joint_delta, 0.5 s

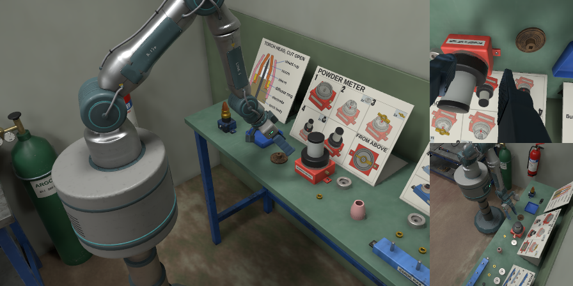R joints 22 47 125 -8 -26 9, 555 -190 135, 54 -15 -83, 35 93 6, 61. Torso joints 411. Camera -317 -992 1006, 48 65 -59, 76 -64 -11

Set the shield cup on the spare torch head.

R612534438532506463500
